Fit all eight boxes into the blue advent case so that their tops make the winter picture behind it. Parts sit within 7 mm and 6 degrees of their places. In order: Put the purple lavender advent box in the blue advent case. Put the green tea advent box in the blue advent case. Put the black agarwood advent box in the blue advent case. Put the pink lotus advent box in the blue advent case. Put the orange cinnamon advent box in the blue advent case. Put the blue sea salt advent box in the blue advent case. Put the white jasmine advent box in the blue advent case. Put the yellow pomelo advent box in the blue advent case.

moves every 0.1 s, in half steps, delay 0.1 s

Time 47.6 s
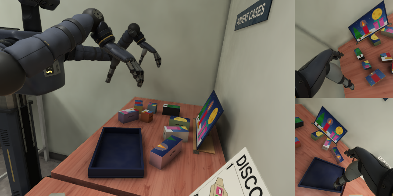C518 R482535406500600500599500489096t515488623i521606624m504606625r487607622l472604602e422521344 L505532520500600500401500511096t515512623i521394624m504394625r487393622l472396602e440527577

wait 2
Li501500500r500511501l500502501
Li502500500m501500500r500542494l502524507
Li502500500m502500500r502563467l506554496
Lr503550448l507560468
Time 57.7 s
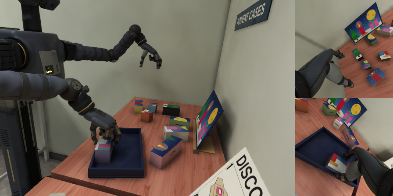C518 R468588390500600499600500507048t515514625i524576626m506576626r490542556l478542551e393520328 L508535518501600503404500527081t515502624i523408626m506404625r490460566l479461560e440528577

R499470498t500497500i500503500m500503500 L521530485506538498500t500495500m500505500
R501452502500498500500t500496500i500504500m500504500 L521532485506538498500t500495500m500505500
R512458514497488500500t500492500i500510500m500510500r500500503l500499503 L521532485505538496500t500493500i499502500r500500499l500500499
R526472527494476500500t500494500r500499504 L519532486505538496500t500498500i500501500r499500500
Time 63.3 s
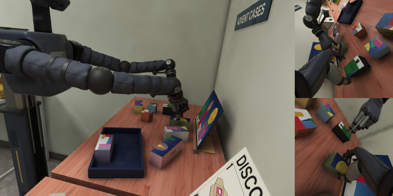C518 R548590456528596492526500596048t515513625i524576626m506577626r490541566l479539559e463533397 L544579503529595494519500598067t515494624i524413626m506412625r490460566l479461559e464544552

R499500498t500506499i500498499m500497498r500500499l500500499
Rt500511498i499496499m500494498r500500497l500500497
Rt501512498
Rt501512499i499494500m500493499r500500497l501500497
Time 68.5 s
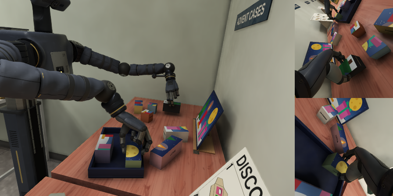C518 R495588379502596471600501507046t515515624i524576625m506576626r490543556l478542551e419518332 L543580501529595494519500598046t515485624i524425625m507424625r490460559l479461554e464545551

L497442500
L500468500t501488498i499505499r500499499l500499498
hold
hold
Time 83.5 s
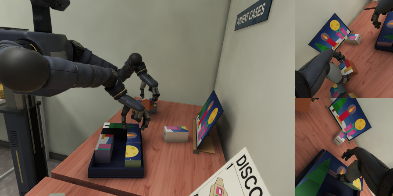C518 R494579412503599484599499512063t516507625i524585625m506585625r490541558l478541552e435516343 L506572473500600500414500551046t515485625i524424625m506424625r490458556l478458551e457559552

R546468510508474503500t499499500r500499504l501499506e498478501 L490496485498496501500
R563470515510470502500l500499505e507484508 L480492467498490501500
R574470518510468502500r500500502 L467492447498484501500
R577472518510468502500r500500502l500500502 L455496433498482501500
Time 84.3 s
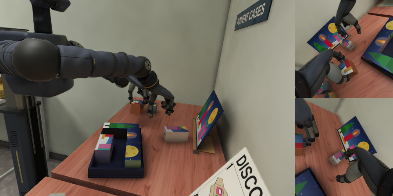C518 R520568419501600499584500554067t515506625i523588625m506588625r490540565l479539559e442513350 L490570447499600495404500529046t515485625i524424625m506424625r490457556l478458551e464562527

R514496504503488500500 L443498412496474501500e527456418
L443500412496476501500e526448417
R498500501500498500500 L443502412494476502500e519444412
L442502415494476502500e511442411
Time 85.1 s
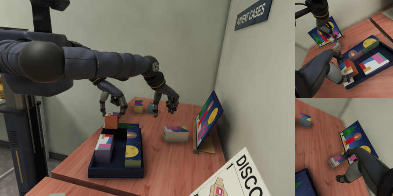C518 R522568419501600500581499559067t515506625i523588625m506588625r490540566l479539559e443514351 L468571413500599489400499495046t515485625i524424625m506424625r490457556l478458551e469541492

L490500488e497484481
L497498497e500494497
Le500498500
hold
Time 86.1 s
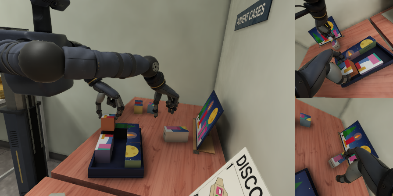C518 R522568419501600500581499559067t515506625i523588625m506588625r490540566l479539559e443514351 L467571411500599488400499494046t515485625i524424625m506424625r490457556l478458551e468539490

hold
hold
L500510500e501498502
L500520500e503496503
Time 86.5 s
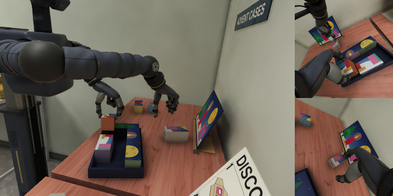C518 R522568419501600500581499559067t515506625i523588625m506588625r490540566l479539559e443514351 L467571411500599488400499493046t515485625i524424625m506424625r490457556l478458551e468538490

L500516503e505490506
L498506504e507484508
L498502501504500502500e503480497
L499502496511500501500e497478481
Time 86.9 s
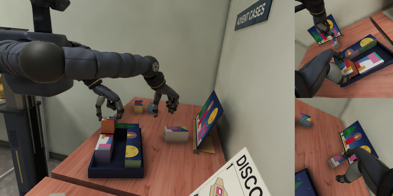C518 R522568419501600500581499559067t515506625i523588625m506588625r490540566l479539559e443514351 L467574411500599488400499493046t515485625i524424625m506424625r490457556l478458551e469535490

L499508490514500501500
L501512489514500501500
L499520493510500499500
L500526497504500499500
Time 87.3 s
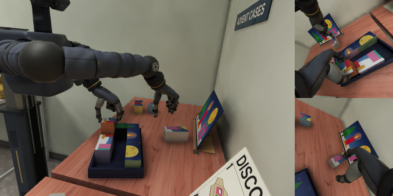C518 R522568419501600500581499559067t515506625i523588625m506588625r490540566l479539559e443514351 L467577410499600498400499493046t515485625i524424625m506424625r490457556l478458551e468534485

L500528500
L500526500
L497526500
L493526498
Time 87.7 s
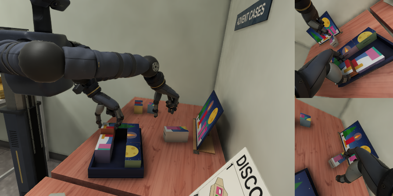C518 R522568419501600500581499559067t515506625i523588625m506588625r490540566l479539559e443514351 L467583410500600500400500493046t515485625i524424625m506424625r490457556l478458551e467537485

L494522500
L498514501
L498510501e500500500
Le500496497
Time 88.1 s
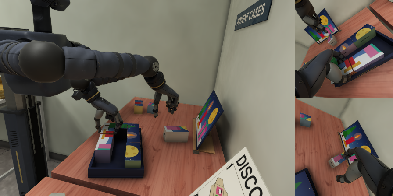C518 R522568419501600500581499559067t515506625i523588625m506588625r490540566l479539559e443514351 L466587409500600499400500493046t515484625i524424625m506424625r490457556l478458551e466539485

hold
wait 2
Lt501494499i499503499m500503499
Lt499500500i500501500m500501500
L498496501t500502500i500499500m500499500
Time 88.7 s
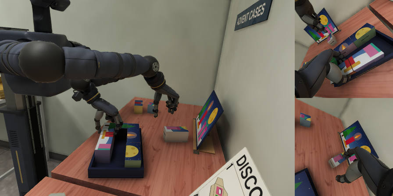C518 R522568419501600500581499559067t515506625i523588625m506588625r490540566l479539559e443514351 L466588409500600499400500493047t515485624i523423625m506423625r490457556l478458551e466538485

R498500504 L498490501t500503500i500497500m500497500
R499500520500496500500 L500472500t500504500i500496500m500496500
R496502541500490500500 L500456503t500507500i500492500m500492500r500501502l500501501
R494504563500486500500 L500458521t500507500i500492500m500492500r500503503l501503503e512464511
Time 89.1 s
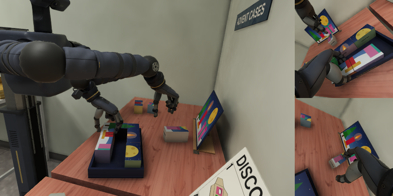C518 R522568422501600501579499561067t515506625i523588625m506588625r490540566l479539559e445514353 L466583409500600499400500493055t515489625i524420625m506419625r490458556l478459551e467536485

R494504582500482500500 L500470543r500502506l501502505e522460534
R494504597500478500500 L501482565500502500500r500501504l500501503e526468554
R492506607500476500500 L501490584500504500500r500500503l500500502e529464573
R492510610500476500500 L500492598500504500500r500500502l500500502e526450583
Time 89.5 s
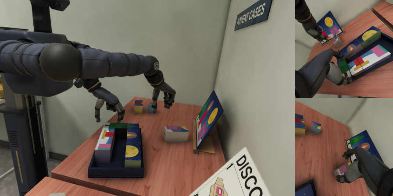C518 R520569441501600501569499572067t515506625i523588625m506588625r490540566l479539559e453515364 L466578420500600499400500494067t515495625i523413625m506413625r490460562l478461555e472528496

R491512608500476500500 L498494605r500500502e523432591
R491514606500476500500 L496494609501504502500t500499500r500500502l501500502e513438595
R491518606500476500500 L496494609r500500502l501500502e507464603
R491524608500476500500 L498496608501504502500r500500502e498482605
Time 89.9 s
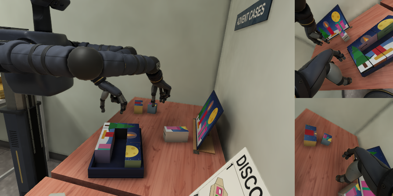C518 R518572465500600500555500584067t515506625i523588625m506588625r490540566l479539559e461518381 L465576444500600499400500497067t515495625i523413625m506412625r490460564l479461558e476516518

R492522607500476500500 L499498606500504500500l500500501e490490611
R492526607500476500500 L499498596l500500501e485490605
R491528606499478498500 L497498579500502500500
R490526593500480497500 L499498557
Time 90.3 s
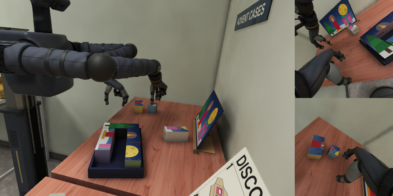C518 R516578489499600500538501592067t515506625i523588625m506588625r490540566l479539559e465524403 L465575466500600498400500499067t515494625i523413625m506412625r490460566l479461559e472514541

R493524577502482499500 L500500537
R497518555502486499500 L500500516
R499510535500492500500 L500500503
R497504515
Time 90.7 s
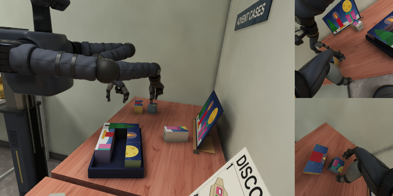C518 R515582504500600500527500596067t515506625i523588625m506588625r490540566l479539559e463529418 L465576473500600498400500500067t515494625i523413625m506412625r490460566l479461560e470514547

hold
R500500500502500499500
R502500499
R502502499t500503500i500496500m500496500
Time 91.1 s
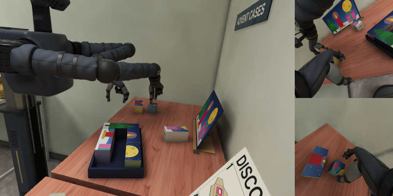C518 R514583506500600500526500597067t515506625i523588625m506588625r490540566l479539559e463529419 L464576473500600499400500500067t515494625i523413625m506412625r490460566l479461560e470514547

R500512500m500495500 L500500500500502500500
R500524500t500503500i500495500m500495500
R500532500t500503500i500495500m500495500
R500530500t500503500i500495500m500495500e498510504
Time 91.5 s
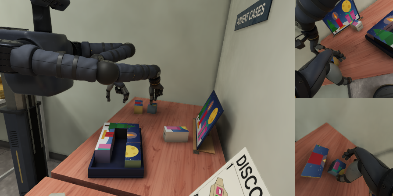C518 R515586506500600500526500597059t515509625i523583625m506583625r490540566l479539559e463532419 L464576473500600499400500501067t515494625i523413625m506412625r490460566l479461560e470514547

R500520500t500504500i500495500m500495500
R502510499t500504500i500495500m500495500
Rt500504500i500495500m500495500
Rt500504500i500495500m500499500
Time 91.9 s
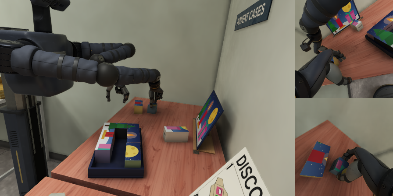C518 R515590506500600500526500597049t515513625i523577626m506577625r490540566l479539559e463533420 L465576473500600499400500501067t515494625i523413625m506412625r490460566l479461560e470514547

Rt500503500i500499500m500499500
Rt501507499i500497499m500497499r500500498l500500498
Rt501512498i500495499m500494498r500500497
Rr500500497l501500497
Rt500512499i499493500m500493499r500500497
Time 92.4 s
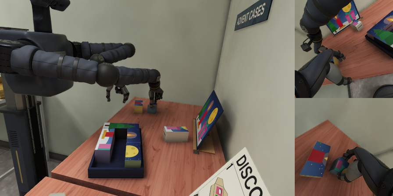C518 R515590506500600500526500597046t515515624i524576625m507576625r490540564l479539558e463533420 L465576473500600499400500501067t515494625i523413625m506412625r490460566l479461560e470514547

R498498501i499493499r500500497l501501497
R498490501r500500497
R499480496r500500497l500500498
R494464481500498500500t501513498i500495499r500501497l500500498
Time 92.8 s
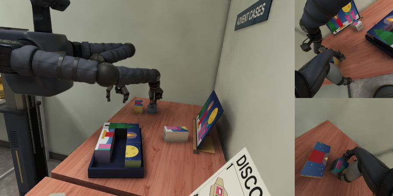C518 R515589506500600500526500597046t515514625i523575625m507575625r490540560l479540554e463531419 L465576473500600499400500501067t515494625i523413625m506412625r490460566l479461560e470514547

R490450464501496502500
R486438444501496502500
R479434426500494503500i499494499r499501498l500501499e504464412
R475444413501492504500e500466408
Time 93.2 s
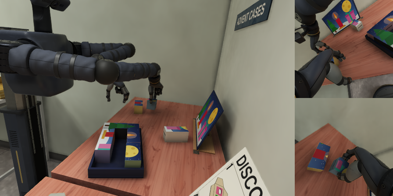C518 R512578496500600500524500597046t515515624i524575625m507575625r491541558l479540553e465525404 L465576473500600499400500501067t515494625i523413625m506412625r490460566l479461560e470514547

R474458406501492504500
R473476404500492503500r500501499l500501499
R472490403500492503500
R473498402500492506500
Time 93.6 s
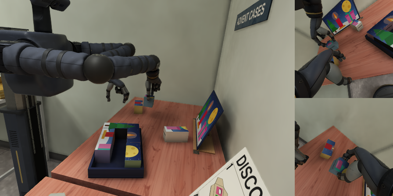C518 R506570476498600501518500598046t515515624i524575625m507575625r490542556l478541551e461523382 L465576473500600499400500501067t515494625i523413625m506412625r490460566l479461560e470514547

R473500402500492506500e469504418
R473500404501492504500e466502424
R473500404500492503500e460502423
R473500404498492504500
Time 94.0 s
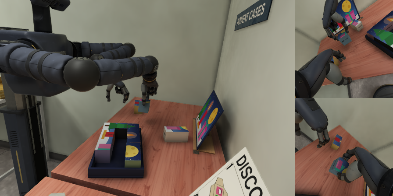C518 R501570454496600501512499599046t515515624i524575625m507575625r490542556l478542551e454524364 L465575473500600499400500501067t515494625i523413625m506412625r490460566l479461560e470514547

R473500404500492506500
R475498403501492504500
R473502404500492503500e450502442
R473500404500492503500e449498447
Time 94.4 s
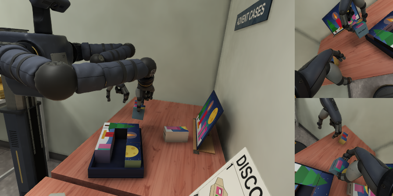C518 R495570432493600501506499600046t515515624i524575625m507575625r490542556l478542551e443526350 L465576473500600499400500501067t515494625i523413625m506412625r490460566l479461560e470514547

R473502404498492504500e451498452
R473504404498492504500e452500457
R474500406500492503500
R474500406500492503500
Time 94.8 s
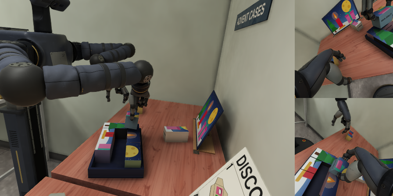C518 R489570411491600500500500600046t515515624i524575625m507575625r490542556l478542551e431526340 L465576473500600499400500501067t515494625i523413625m506412625r490460566l479461560e470515547

R474502406498494504500
R476502417498494504500
R480502430500494503500e467492481
R487502448500496503500
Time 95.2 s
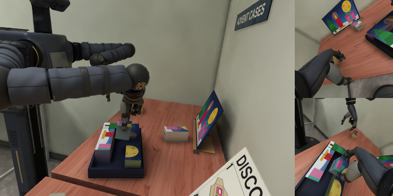C518 R483571392489599500495500600046t515515624i524575625m507575625r490542556l478542551e422526334 L464575473500600499400500501067t515494625i523413625m506412625r490460566l479461560e470514547

R493500467
R495500485498498501500
R499500496
hold
